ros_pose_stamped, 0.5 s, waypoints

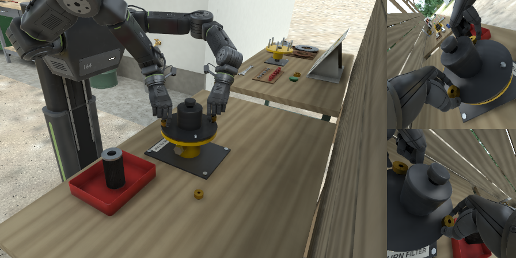R 450 -53 139, 0 -1 -100, 82 -57 1, 15, tips 14 21 105, 13 60 105, 6 38 53, -9 34 47, -19 34 44. L 565 65 136, 0 2 -100, -14 99 2, 14, tips 13 -22 104, 13 -61 105, 6 -37 53, -8 -35 48, -18 -34 43. Base. Camera 906 -682 572, -42 75 -51, 86 51 4
right_pose: {position: {x: 0.4503, y: -0.0530, z: 0.1390}, orientation: {x: 0.886, y: 0.464, z: 0.000, w: 0.003}}
right_gripper: {position: 0.0152}
right_thumb: {thumb_x: 0.0141, thumb_y: 0.0209, thumb_z: 0.1050}
right_index: {index_x: 0.0127, index_y: 0.0596, index_z: 0.1053}
right_middle: {middle_x: 0.0056, middle_y: 0.0378, middle_z: 0.0528}
right_ring: {ring_x: -0.0085, ring_y: 0.0343, ring_z: 0.0474}
right_little: {little_x: -0.0187, little_y: 0.0342, little_z: 0.0436}
left_pose: {position: {x: 0.5647, y: 0.0647, z: 0.1362}, orientation: {x: -0.068, y: 0.998, z: 0.011, w: 0.001}}
left_gripper: {position: 0.0143}
left_thumb: {thumb_x: 0.0133, thumb_y: -0.0222, thumb_z: 0.1040}
left_index: {index_x: 0.0130, index_y: -0.0608, index_z: 0.1048}
left_middle: {middle_x: 0.0056, middle_y: -0.0374, middle_z: 0.0530}
left_ring: {ring_x: -0.0080, ring_y: -0.0346, ring_z: 0.0477}
left_little: {little_x: -0.0179, little_y: -0.0341, little_z: 0.0431}
base: {forward: 0.0000, left: 0.0000, turn_left: 0.000}

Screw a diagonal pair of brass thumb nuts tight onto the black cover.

right_pose: {position: {x: 0.4505, y: -0.0538, z: 0.1376}, orientation: {x: 0.558, y: 0.830, z: 0.001, w: -0.002}}
right_gripper: {position: 0.0180}
right_thumb: {thumb_x: 0.0122, thumb_y: 0.0181, thumb_z: 0.1043}
right_index: {index_x: 0.0127, index_y: 0.0616, index_z: 0.1053}
right_middle: {middle_x: 0.0056, middle_y: 0.0368, middle_z: 0.0548}
right_ring: {ring_x: -0.0085, ring_y: 0.0343, ring_z: 0.0483}
right_little: {little_x: -0.0177, little_y: 0.0342, little_z: 0.0446}
left_pose: {position: {x: 0.5638, y: 0.0625, z: 0.1360}, orientation: {x: -0.532, y: 0.847, z: 0.004, w: -0.001}}
left_gripper: {position: 0.0183}
left_thumb: {thumb_x: 0.0133, thumb_y: -0.0177, thumb_z: 0.1039}
left_index: {index_x: 0.0131, index_y: -0.0605, index_z: 0.1046}
left_middle: {middle_x: 0.0056, middle_y: -0.0368, middle_z: 0.0575}
left_ring: {ring_x: -0.0080, ring_y: -0.0344, ring_z: 0.0503}
left_little: {little_x: -0.0179, little_y: -0.0331, little_z: 0.0461}
base: {forward: 0.0001, left: 0.0000, turn_left: 0.000}
